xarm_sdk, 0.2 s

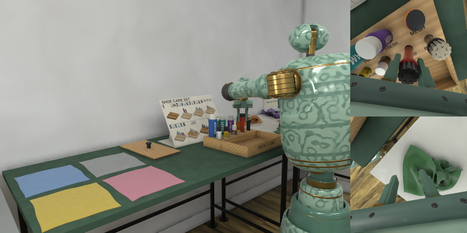R 430 -358 186, 1 1 -100, 87 -50 0, 44. L 512 -72 135, 0 0 -100, -64 -77 0, 33. Base. Camera -558 1256 466, 78 -60 -18, -61 -79 -3
right.set_servo_cartesian([430.5, -358.0, 185.6, 179.9, -0.5, 60.0])
right.set_gripper_position(339)
left.set_servo_cartesian([512.0, -71.7, 134.6, -180.0, -0.2, -39.7])
left.set_gripper_position(252)
base.move(0.0, 0.0, 0.0)

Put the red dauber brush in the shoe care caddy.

left.set_servo_cartesian([512.0, -71.3, 127.9, -180.0, -0.2, -39.7])
left.set_gripper_position(225)
base.move(0.1, 0.1, 0.0)
